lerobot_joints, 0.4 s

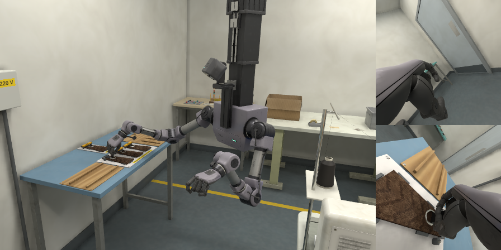R joints 27 47 84 50 -69 -35, 587 -579 33, 19 -28 -94, 91 41 6, 0, tips 16 40 108, 21 49 109, 5 44 71, -11 40 63, -27 38 57. L joints 18 11 131 7 -83 7, 548 301 132, 47 0 -88, -88 0 -47, 23, tips 15 -20 108, 23 -72 109, 5 -44 74, -11 -40 66, -27 -37 60. Torso joints 318. Base. Camera 1217 1189 773, -55 -78 -28, -82 57 1
{"right_j1.pos": 26.9, "right_j2.pos": 47.0, "right_j3.pos": 84.4, "right_j4.pos": 50.0, "right_j5.pos": -68.9, "right_j6.pos": -34.8, "right_grip.pos": 0, "right_thumb_x.pos": 15.6, "right_thumb_y.pos": 39.5, "right_thumb_z.pos": 108.2, "right_index_x.pos": 21.1, "right_index_y.pos": 49.4, "right_index_z.pos": 109.3, "right_middle_x.pos": 5.0, "right_middle_y.pos": 44.1, "right_middle_z.pos": 71.0, "right_ring_x.pos": -11.4, "right_ring_y.pos": 40.1, "right_ring_z.pos": 62.5, "right_little_x.pos": -27.1, "right_little_y.pos": 37.7, "right_little_z.pos": 56.8, "left_j1.pos": 18.2, "left_j2.pos": 10.8, "left_j3.pos": 130.5, "left_j4.pos": 7.4, "left_j5.pos": -83.2, "left_j6.pos": 7.1, "left_grip.pos": 24, "left_thumb_x.pos": 15.2, "left_thumb_y.pos": -20.0, "left_thumb_z.pos": 108.1, "left_index_x.pos": 23.2, "left_index_y.pos": -72.1, "left_index_z.pos": 109.4, "left_middle_x.pos": 5.0, "left_middle_y.pos": -43.8, "left_middle_z.pos": 74.0, "left_ring_x.pos": -11.3, "left_ring_y.pos": -39.8, "left_ring_z.pos": 66.1, "left_little_x.pos": -27.0, "left_little_y.pos": -37.4, "left_little_z.pos": 59.7, "t1.pos": 317.9, "forward.pos": 0.0, "left.pos": 0.0, "turn_left.pos": 0.0}

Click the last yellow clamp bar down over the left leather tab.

{"right_j1.pos": 32.4, "right_j2.pos": 44.9, "right_j3.pos": 75.6, "right_j4.pos": 49.5, "right_j5.pos": -68.2, "right_j6.pos": -41.4, "right_grip.pos": 1, "right_thumb_x.pos": 16.5, "right_thumb_y.pos": 41.9, "right_thumb_z.pos": 107.0, "right_index_x.pos": 21.2, "right_index_y.pos": 46.8, "right_index_z.pos": 108.0, "right_middle_x.pos": 5.0, "right_middle_y.pos": 44.0, "right_middle_z.pos": 68.8, "right_ring_x.pos": -11.4, "right_ring_y.pos": 40.4, "right_ring_z.pos": 61.2, "right_little_x.pos": -27.1, "right_little_y.pos": 38.7, "right_little_z.pos": 54.8, "left_j1.pos": 18.1, "left_j2.pos": 10.8, "left_j3.pos": 130.6, "left_j4.pos": 7.4, "left_j5.pos": -83.2, "left_j6.pos": 7.1, "left_grip.pos": 24, "left_thumb_x.pos": 14.9, "left_thumb_y.pos": -20.1, "left_thumb_z.pos": 108.4, "left_index_x.pos": 23.2, "left_index_y.pos": -72.2, "left_index_z.pos": 109.4, "left_middle_x.pos": 5.0, "left_middle_y.pos": -43.8, "left_middle_z.pos": 74.1, "left_ring_x.pos": -11.6, "left_ring_y.pos": -39.8, "left_ring_z.pos": 65.5, "left_little_x.pos": -27.2, "left_little_y.pos": -37.3, "left_little_z.pos": 59.7, "t1.pos": 318.0, "forward.pos": -0.1, "left.pos": 0.0, "turn_left.pos": 0.0}
